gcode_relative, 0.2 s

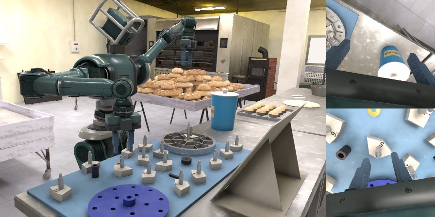R 346 -456 105, 0 1 -100, 71 71 0, 40. L 356 217 375, 0 0 -100, 0 100 0, 110. Base. Camera 781 -1221 436, -35 91 -21, 93 37 3

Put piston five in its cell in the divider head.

T1 G91 G1 X-0.3 Y-0.9 Z-3.1 A-0.2 B-0.1 C0.0 S40.1
